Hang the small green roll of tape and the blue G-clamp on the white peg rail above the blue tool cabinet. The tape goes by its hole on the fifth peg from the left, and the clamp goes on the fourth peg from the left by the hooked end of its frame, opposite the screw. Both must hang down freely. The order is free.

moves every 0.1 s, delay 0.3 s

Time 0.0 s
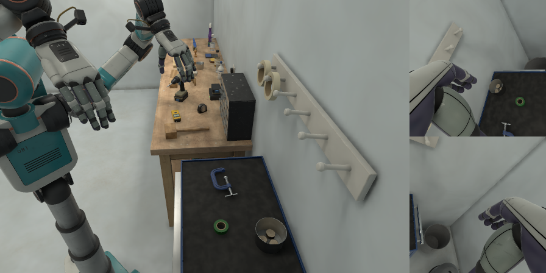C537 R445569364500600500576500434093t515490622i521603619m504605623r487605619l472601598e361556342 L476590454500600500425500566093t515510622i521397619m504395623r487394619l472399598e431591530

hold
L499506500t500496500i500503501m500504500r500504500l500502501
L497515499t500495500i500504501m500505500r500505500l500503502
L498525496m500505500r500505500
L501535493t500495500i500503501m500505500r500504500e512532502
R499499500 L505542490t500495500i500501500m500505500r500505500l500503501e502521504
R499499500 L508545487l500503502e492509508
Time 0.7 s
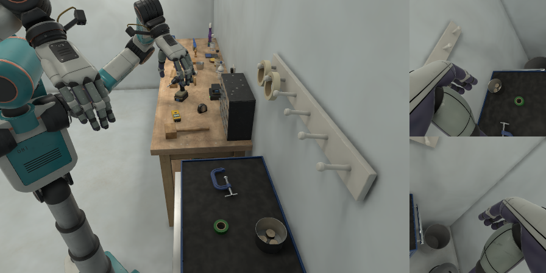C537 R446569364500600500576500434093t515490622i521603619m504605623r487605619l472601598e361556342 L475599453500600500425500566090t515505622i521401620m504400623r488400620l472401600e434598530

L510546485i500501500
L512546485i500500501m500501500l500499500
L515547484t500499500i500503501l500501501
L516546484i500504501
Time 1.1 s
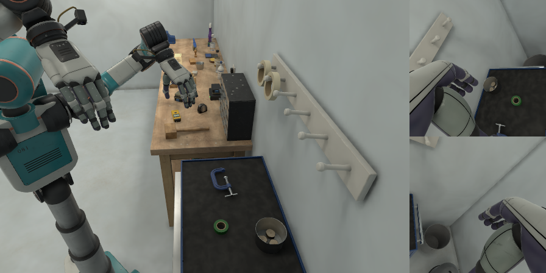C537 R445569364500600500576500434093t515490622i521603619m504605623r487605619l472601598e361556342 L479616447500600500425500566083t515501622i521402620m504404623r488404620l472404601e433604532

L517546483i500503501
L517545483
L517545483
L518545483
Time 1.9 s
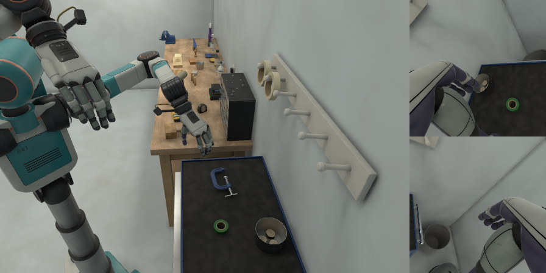C537 R445569364500600500576500434093t515490622i521603619m504605623r487605619l472601598e361556342 L494657433499600500425500566080t515500622i521405622m504404623r488404620l471405602e444612525

L518545484
L518545484
L518546485
L518546486
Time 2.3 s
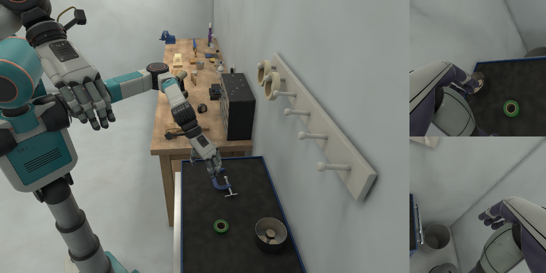C537 R445569364500600500576500434093t515490622i521603619m504605623r487605619l472601598e361556342 L503680424499600500425500566080t515500622i521405622m504404623r488404620l471405602e452624518

L517546487
L515547487
L514547488e506526479
L513546490
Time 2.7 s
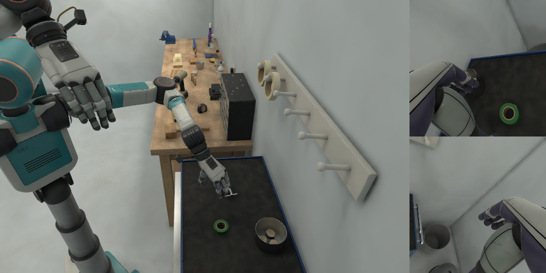C537 R445569364500600500576500434093t515490622i521603619m504605623r487605619l472601598e361556342 L510700418499600500425499566080t515500622i521405622m504404623r488404620l471405602e457637509

L510541493
L507537496
L505530498
L502523499
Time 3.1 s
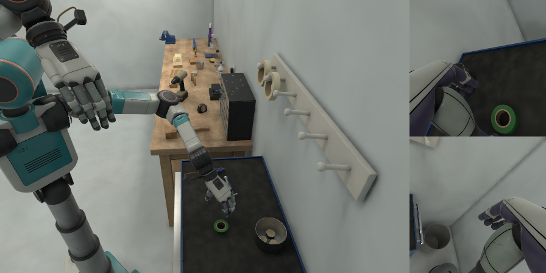C537 R446569364500600500576500434093t515490622i521603619m504605623r487605619l472601598e361556343 L515718414499600500425500566080t515500622i521405622m504404623r488404620l471405602e459648500

L501514500
hold
hold
hold
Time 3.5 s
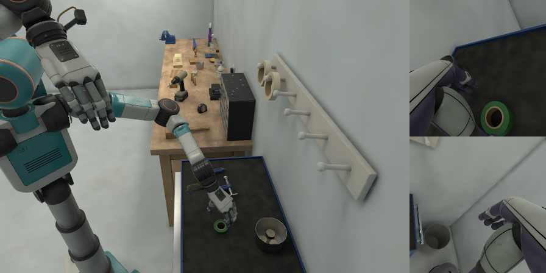C537 R446569364500600500576500434093t515490622i521603619m504605623r487605619l472601598e361556343 L516728413500600500425500566080t515500622i521405622m504404623r488404620l471405602e458654496

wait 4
L500507500t500498500i500502500m500502500r500502500l501501501
L501515500t500495500
L500520500t500484500i500508501m500504500
L500520500t500499500i500499500m500501500
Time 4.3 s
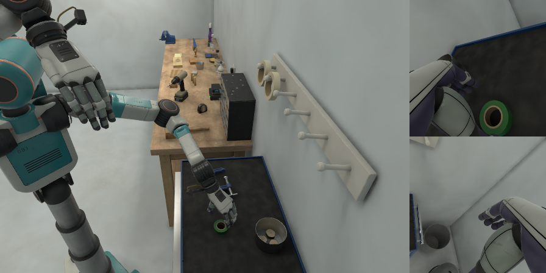C537 R445569364500600500576500434093t515490622i521603619m504605623r487605619l472601598e361556343 L517730413500600500424500566080t515500622i521405622m504405623r488404620l472405602e458655496

L500518500i500499500r500501500l500501500
L500515500t500508500
L499512501
L499509500
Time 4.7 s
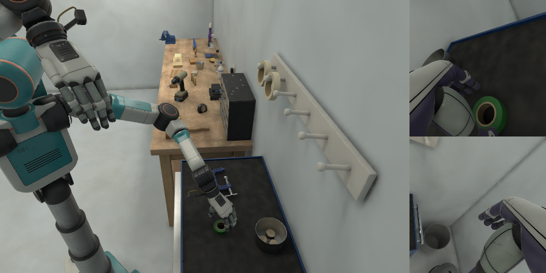C537 R446569364500600500576500434093t515490622i521603619m504605623r487605619l472601598e361556343 L517738413500600500425500566071t515494622i521408622m504407623r488406620l472407603e457659493

Ll500501501
L500501500
hold
Ll500499500
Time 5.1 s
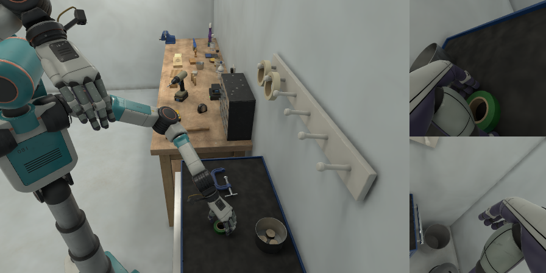C537 R446569364500600500576500434093t515490622i521603619m504605623r487605619l472601598e361556343 L517743413500600500425500566076t515498622i521407622m504407623r488407619l472407603e457661492

Lt500498500i500509501m500502500r500501500l500501500
Lt500495500i500512501m500505500r500505500l500503501
Ll500503501
Lt500496500i500507500m500505500r500505500l500499500
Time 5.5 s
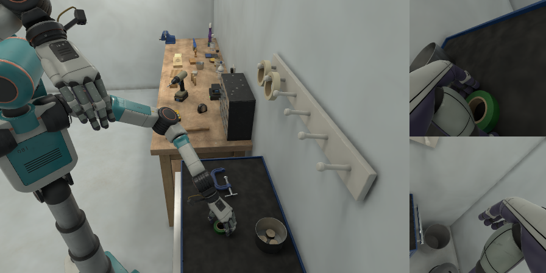C537 R445569364500600500576500434093t515490622i521603619m504605623r487605619l472601598e361556343 L517743413500600500425500566073t515497622i521411622m504408623r488407619l472409603e457661492

Lt500497500i500506500m500505500r500505500l500500501
Li500506500m500505500r500505500
L500500500t500497500i500506500m500505500r500505500l500503501
Lt500501500i500500501m500505500r500505500l500504501
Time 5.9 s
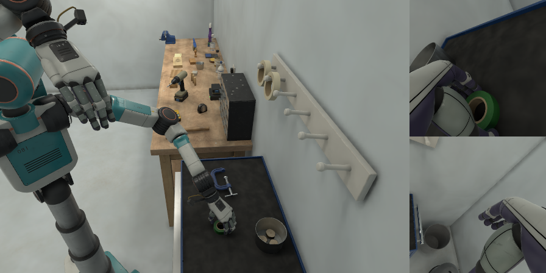C537 R445569364500600500576500434093t515490622i521603619m504605623r487605619l472601598e361556343 L517743413500600500425500566061t515493622i521420623m504413623r488413619l472409604e457661492

Li500499500m500505500r500505500l500504501
Lm500505500r500505500l500502501
Li500491500m500505500r500505500l500499500
L499498500t500497500i500506500m499500500r500506500l501500500
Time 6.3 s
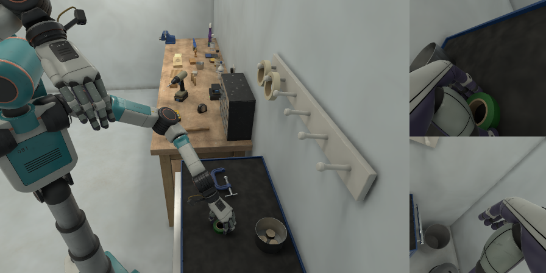C537 R445569364500600500576500434093t515490622i521603619m504605623r487605619l472601598e361556343 L517743413500600500424500566057t515493622i521422624m504419623r488419620l472414605e457661491

L499492500t500491499i500510499m500500499r500507500l500504501
L500484501t500485498i500516498m500502499l500507502
L501475500t500484498i499512499m501506499l500510502
L501468498500500499500i499512499l500510502
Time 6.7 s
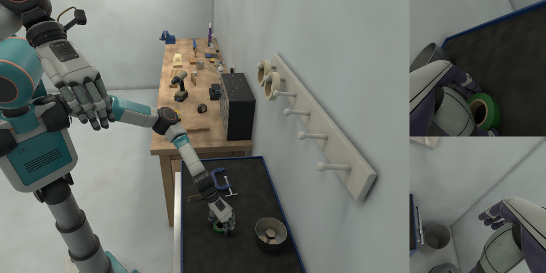C537 R446569364500600500576500434093t515490622i521603619m504605623r487605619l472601598e361556343 L517742413500600500424500566055t516492622i521424623m504420623r488426620l472415605e457660492

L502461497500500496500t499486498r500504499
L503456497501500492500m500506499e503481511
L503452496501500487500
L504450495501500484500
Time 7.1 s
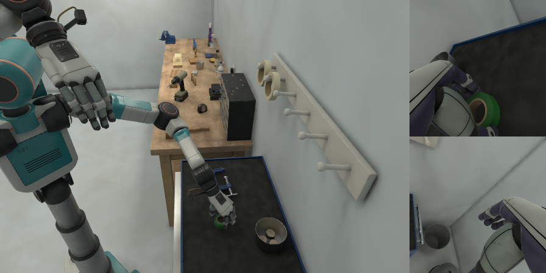C537 R446569364500600500576500434093t515490622i521603619m504605623r487605619l472601598e361556343 L518728412503600500424502565053t516490623i521424623m504420623r487426620l472426608e458655496

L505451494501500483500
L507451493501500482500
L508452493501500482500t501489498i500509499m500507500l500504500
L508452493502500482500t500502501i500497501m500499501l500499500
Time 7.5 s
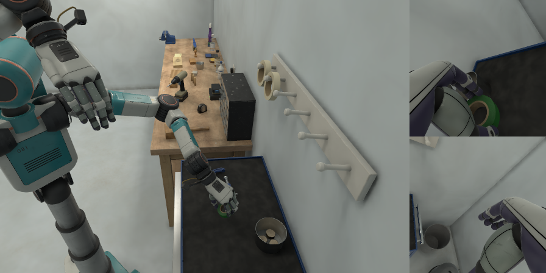C537 R445569364500600500576500434093t515490622i521603619m504605623r487605619l472601598e361556342 L521703410529596502427521565033t515478621i521435622m504426622r487429619l472427608e458648501

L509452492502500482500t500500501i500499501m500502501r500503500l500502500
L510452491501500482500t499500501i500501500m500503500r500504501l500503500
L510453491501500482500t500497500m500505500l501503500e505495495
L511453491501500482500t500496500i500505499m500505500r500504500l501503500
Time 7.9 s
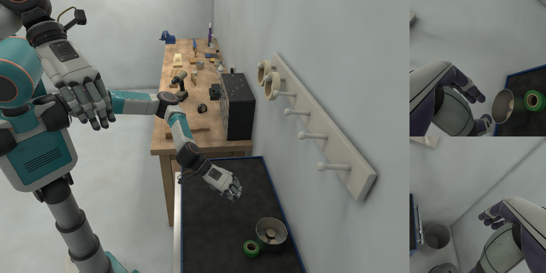C537 R445569364500600500576500434093t515490622i521603619m504605623r487605619l472601598e361556342 L525684407551586504434536566030t515476621i521435623m504427623r487430619l472428608e459646501

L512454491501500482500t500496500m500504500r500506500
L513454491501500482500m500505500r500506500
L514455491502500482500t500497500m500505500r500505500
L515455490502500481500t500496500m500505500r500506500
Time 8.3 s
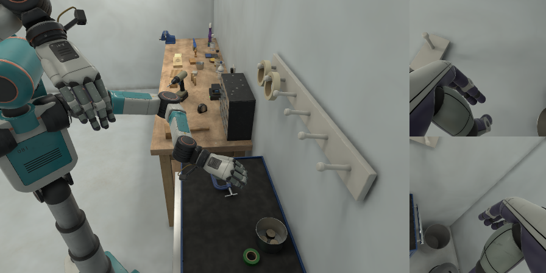C537 R445569364500600500576500434093t515490622i521603619m504605623r487605619l472601598e361556342 L532660403575566505448553567019t515471621i521440622m504434623r487437620l473432608e461645498

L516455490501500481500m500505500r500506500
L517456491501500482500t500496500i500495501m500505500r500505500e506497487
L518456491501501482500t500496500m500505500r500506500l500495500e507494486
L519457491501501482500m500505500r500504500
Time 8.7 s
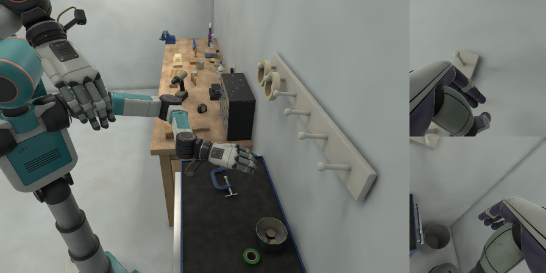C537 R445569364500600500576500434093t515490622i521603619m504605623r487605619l472601598e361556342 L540639399590542507465564568012t515468622i521441622m504440623r487444620l473433608e464645492

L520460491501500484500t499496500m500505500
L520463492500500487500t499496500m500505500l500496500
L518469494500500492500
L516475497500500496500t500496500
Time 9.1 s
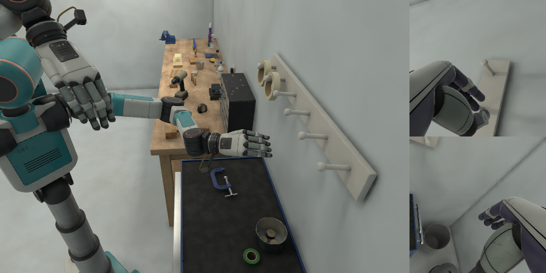C537 R445569364500600500576500434093t515490622i521603619m504605623r487605619l472601598e361556342 L549620395598518508482569570007t515463622i521436623m504446623r487448620l473428608e467644485

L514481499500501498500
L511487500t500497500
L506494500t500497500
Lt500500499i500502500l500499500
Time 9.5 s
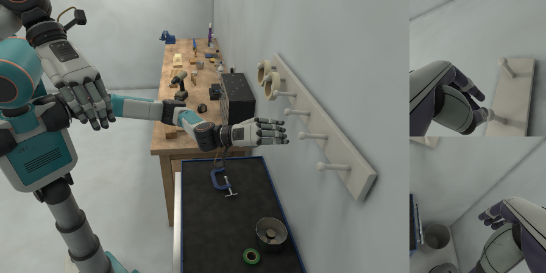C537 R445569364500600500576500434093t515490622i521603619m504605623r487605619l472601598e361556342 L556610393599512507486570570002t515459622i521436623m504449623r487448620l472426608e469641479

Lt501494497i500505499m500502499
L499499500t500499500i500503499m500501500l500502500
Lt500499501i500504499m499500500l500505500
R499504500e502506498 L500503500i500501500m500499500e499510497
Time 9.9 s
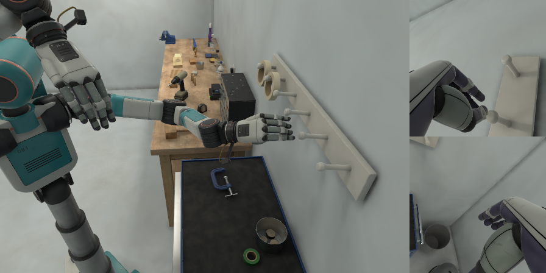C537 R445569364500600500576500434093t515490622i521603619m504605623r487605619l472601598e361556342 L557609393599512507487570570000t515456620i521439622m504449623r487448620l472425608e469641478

R499510500e504515497 L499510500t500499501i500500501m500500499l500506500e498524493
R500517500e505522497 L499518499m501500500l500506500e497535491
R500523500e504525496 L500523500i501501500m500501500l500506500e496539490
R500526501e503526495 L500526500i501504499l501505500e495539491
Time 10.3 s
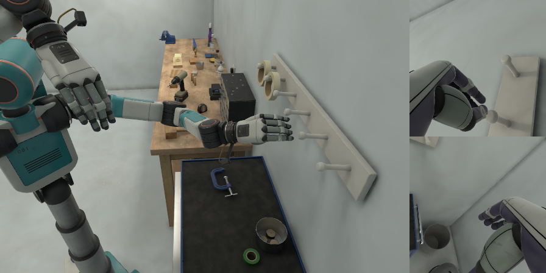C537 R445572364500600500576500435093t515490622i521603619m504605623r487605619l472601598e362559342 L557612393599512507486570570000t515456622i521440622m504448623r487448620l472431608e469646477

R499523500e503524497 L500522501l501505500e496534492
R499518500e502522499 L499518500i500504499l500504500e498529493
R499519500e502522499 L499519500i500498501l500505500e497529493
R499520501e503522499 L499520500l500505500e497529493
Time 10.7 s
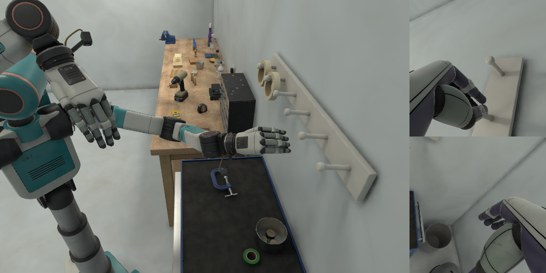C537 R446582364500600500576500434093t515490622i521603619m504605623r487605619l472601598e364570340 L558622393599512507487570570000t515456622i522443622m504448623r487448620l473437608e467662473

R500520500e502522499 L500520500i499500500l500505500e497528493
R500519500e502522499 L500519500i500504499l500505499e498528493
R499519500e503522499 L499519500e497529492
R499517500e503521500 L499517501i500504499e497529491
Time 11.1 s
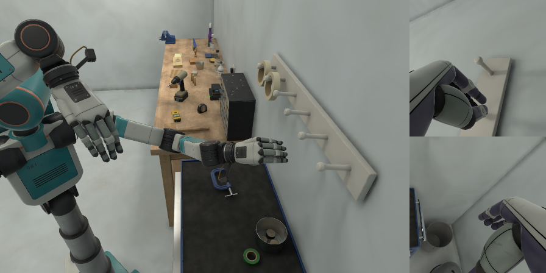C537 R446591364500600500576500434093t515490622i521603619m504605623r487605619l472601598e364580339 L558631393599512507487570570000t515456622i521442622m504448623r487448620l472443607e466675470

R499513501e503519502 L499513500t500496498i500501499m500501499e498526491
R499506501e502512502 L500506500t501491496i499504499m500503499e499518491
Lt500494497i500502499m500502499
L499499501t500496499
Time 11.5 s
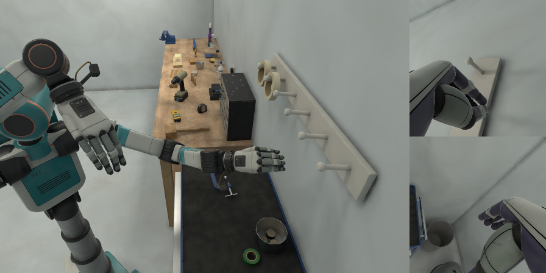C537 R445598364500600501575500434093t515490622i521603619m504605623r487605619l472601598e366589339 L557639393599512507486570570000t515456622i521445621m504449623r487448620l472447607e465687466

hold
R500501500 Lt500496499
L500500500
Lt500497499i499502500
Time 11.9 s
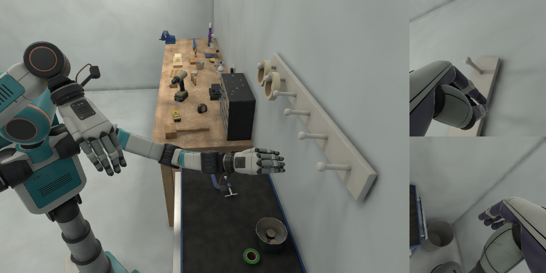C537 R445599364500600500576500435093t515490622i521603619m504605623r487605619l472601598e366590340 L557639393599512507487570570000t515455622i522445621m504449623r487448620l472447607e465689465

hold
Lt500496498
L499501500t500497499i500501500m501500500r500499500l501500500
L497509500500500501500t500508501i501492502m500490502r499489502l498491501
L494519499500500503500t500528503i500476503m499470503r499473503l497478501
L492527498501500508500t500542501i500465501m500461501r500464501l498467498
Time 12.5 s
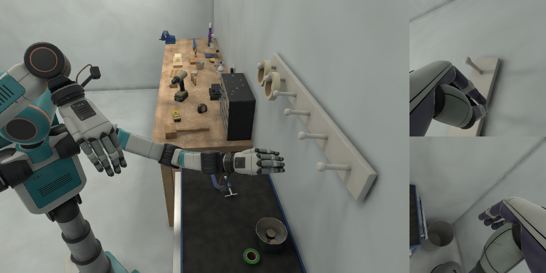C537 R445599364500600500576500434093t515490622i521603619m504605623r487605619l472601598e366590340 L557639393599512507486570570000t515455622i521444621m504449623r487448620l473446607e464689465

L490532497501500513500t500538499i500470499m501471499r501472499l501470496
L490534495501501516500i500481497m501483497l502480495
L491534494502501518500t501509498m500492498r501490498l502490496
L493533494502501519500t500502499m500495499r500493498l501495498
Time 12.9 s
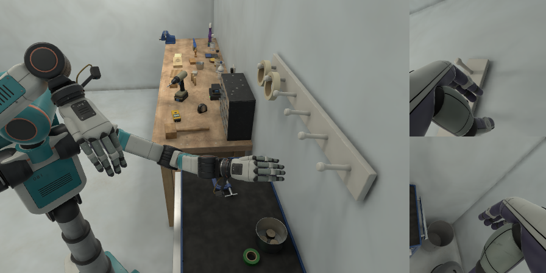C537 R445599364500600500576500435093t515490622i521603619m504605623r487605619l472601598e366590340 L554651392597524507478567571063t515491624i521413623m504413625r487415622l470416606e462693467

L493532493501501519500
L494533493501501518500
L494533493502501518500
L494533493502501519500
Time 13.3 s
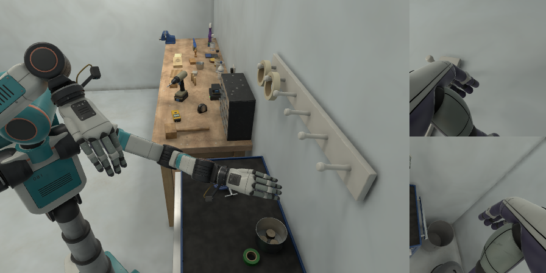C537 R445599364500600500576500434093t515490622i521603619m504605623r487605619l472601598e366590340 L550667389587550506462558572079t515499622i521405622m504406623r488405619l472406602e462693468

L495533493501501519500
L496534492501501518500
L497534493501501518500
L497534493501501518500
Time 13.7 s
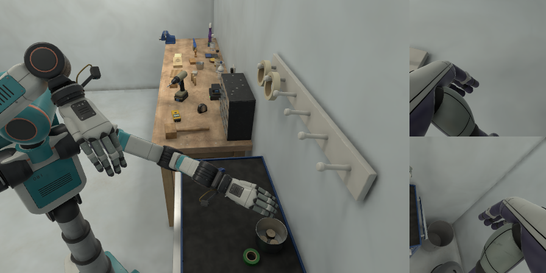C537 R445599364500600500576500434093t515490622i521603619m504605623r487605619l472601598e366590340 L548683386569572506449543574079t515499622i521405622m504405623r487404619l472406602e463692465

L497534493502501518500
L498535494502501518500
L499535495501501518500
L500536496501501518500
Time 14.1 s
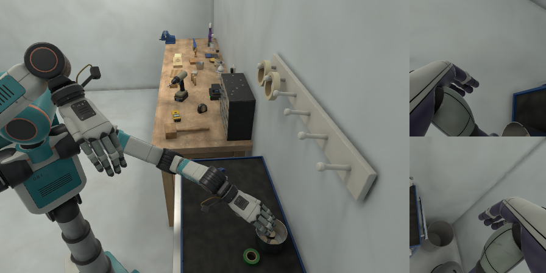C537 R445599364500600500576500434093t515490622i521603619m504605623r487605619l472601598e366590340 L546699383547588507440526576079t515499622i521405622m504405623r487404619l472406602e463692459

L501535496501501518500
L500535497501501514500
L499533498501500510500
L500528499500500505500
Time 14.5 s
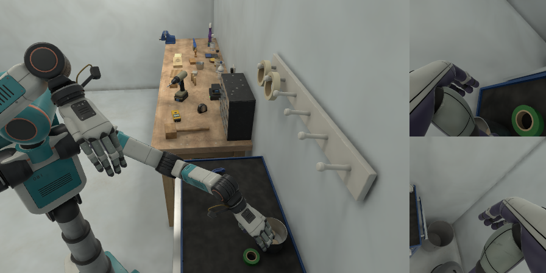C537 R445599364500600500576500434093t515490622i521603619m504605623r487605619l472601598e366590340 L545716381520598508437507577079t515499622i521405622m504405623r487404619l472406602e464690451

L500520500500500501500
L499511501
hold
L500499500
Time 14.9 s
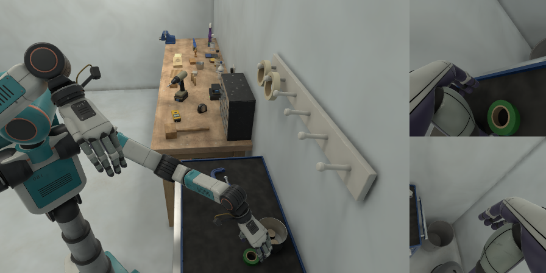C537 R445599364500600500576500434093t515490622i521603619m504605623r487605619l472601598e366590340 L544729380511599509437500577079t515499622i521405622m504405623r487404619l472406602e463690447

hold
L500501500t500499500i500502501m500501500r500502500l500501501
L500507500t500496500
L499514500t500490500i500504501m500502500
L499518501t500499500i500501500m500500499
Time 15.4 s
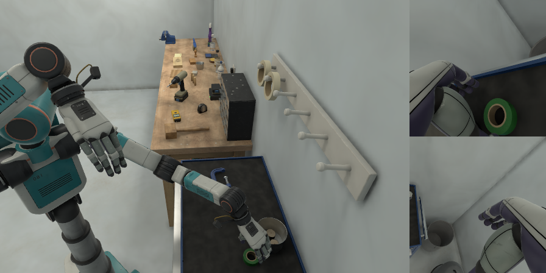C537 R445599364500600500576500434093t515490622i521603619m504605623r487605619l472601598e366590340 L544730380511599509437500577079t515499622i521405622m504405623r487404619l472406602e463691447

L500519501t500502500m500501500
L500517500
L499514500
L499511500
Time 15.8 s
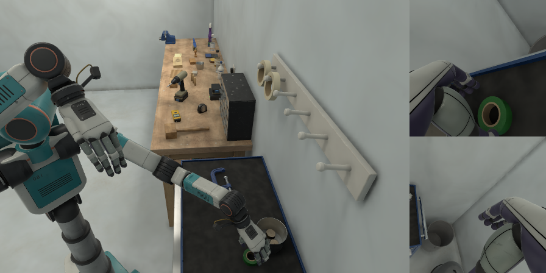C537 R445599364500600500576500434093t515490622i521603619m504605623r487605619l472601598e366590340 L544737380511599509437500577073t515495622i521408622m504406623r487406619l472407603e461693446

L500509500
hold
hold
hold
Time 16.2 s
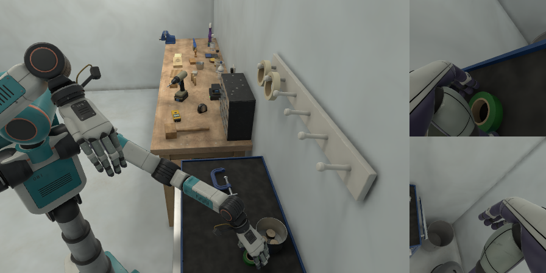C537 R445599364500600500576500434093t515490622i521603619m504605623r487605619l472601598e366590340 L544743380511599509437500577075t515497622i521408622m504407623r487406619l472407603e461694445

hold
L500500501t500497500i500503501m500503500r500505500l500503501
Lt500495500i500505501m500505500r500506500l500504502
Lr500506500
L499500500i500505501m500505500r500506500
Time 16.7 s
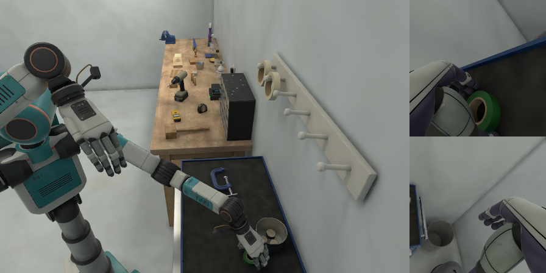C537 R445599364500600500576500434093t515490622i521603619m504605623r487605619l472601598e366590340 L544743380511599509437500577073t515496622i521409622m504408623r488408619l472408603e461694445

Lt500498500i500504500m500505500r500506500l500503501
Lt500498500m500505500r500506500l500504501
Lt500498500i500502500m500505500r500506500
Lt500497500i500504500m500505500r500505500
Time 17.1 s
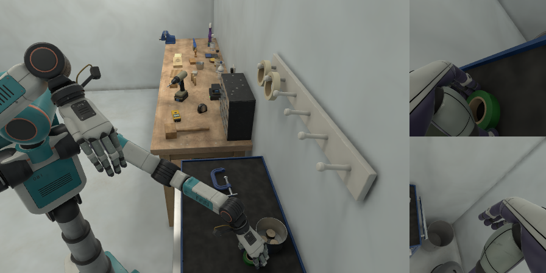C537 R445599364500600500576500434093t515490622i521603619m504605623r487605619l472601598e366590340 L544743380511599509437500577062t515492622i521415623m504415623r488416619l472412605e460694445

Lt500496500i500505500m500505500r500505500
Lt500501500i500503500m500500499r500505500l500499500
L499498500i500503500m500499500r500505500
L498492500t500495500i499500500m500502500r500501500l501501500
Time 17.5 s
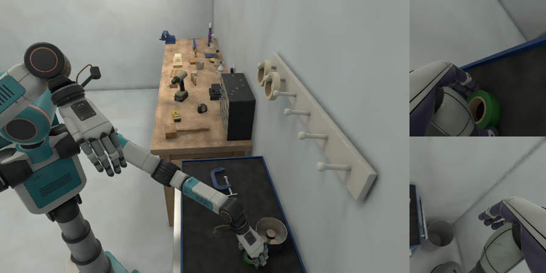C537 R445599364500600500576500434093t515490622i521603619m504605623r487605619l472601598e366590340 L544743380511599509437500577058t515491622i521419623m504418623r488421619l472415605e460694445

L496485501t500488499i500503500m500504500l501504501
L493476501t500482498i500506500m500505499r500501500l501507502
L491469500500500499500i500508500m500506499r500503500l500507502
L491462500500500496500t500484498i500510500m500508499e504497516
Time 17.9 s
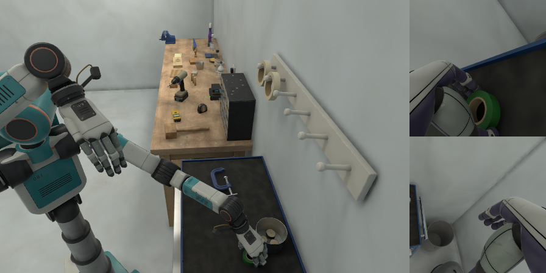C537 R445599364500600500576500434093t515490622i521603619m504605623r487605619l472601598e366590340 L543739380511599509437500577056t516489622i521419623m504418623r487423619l473416606e461694447

L490457501500500492500l500503501
L489453503501500488500t500484497i500509499r500504499
L489451503502500485500
L490450502501500483500
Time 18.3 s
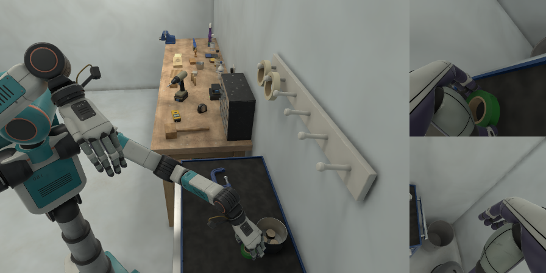C537 R446599364500600501576500435093t515490622i521603619m504605623r487605619l472601598e366590340 L539721380521597509437506577055t516489623i521421623m504419623r487424619l472423607e462694454

L492451503501500482500
L493451504502500482500
L494451504502500482500
L496451505501500482500
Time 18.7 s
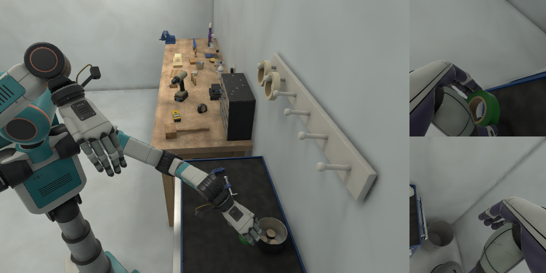C537 R445599364500600501576500434093t515490622i521603619m504605623r487605619l472601598e366590340 L536699382546588511440521577054t516488623i521420623m504418623r487425619l473423607e462693461

L497451505501501483500
L498451505501500483500t498485497r501503500
L499452505501500482500
L501452506502500482500
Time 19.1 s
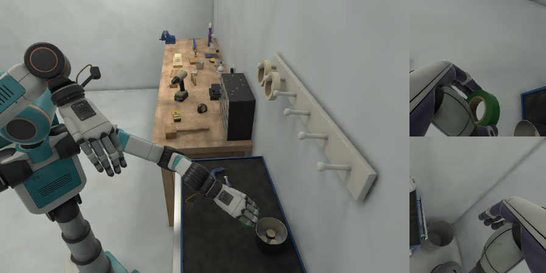C537 R445599364500600501576500434093t515490622i521603619m504605623r487605619l472601598e366590340 L535679384566574512447533578054t516488623i521420623m504418623r487425619l473423607e464690464

L502451506502500482500
L504453506501500482500
L506453507501500482500
L508453508501500482500
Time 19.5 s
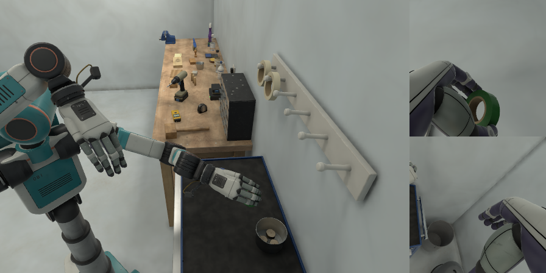C537 R445599364500600500576500434093t515490622i521603619m504605623r487605619l472601598e366590340 L536654386585550514460546579054t516488623i521420623m504418623r487425619l473423607e467685465

L510453507501500482500
L513455507501500481500e505486505
L516456507501500482500
L519460507501500484500
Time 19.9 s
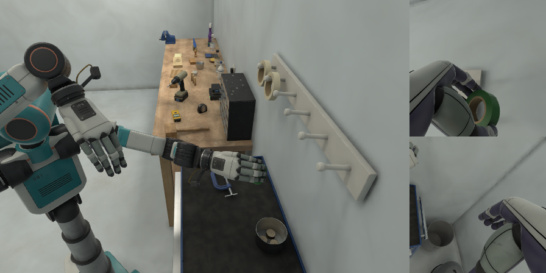C537 R445599364500600500576500434093t515490622i521603619m504605623r487605619l472601598e366590340 L541633389596525515473554580054t516488623i521420623m504418623r487425619l473423607e469680466

L521464507501500487500
L522472506501501491500
L522479504500501495500
L518486503
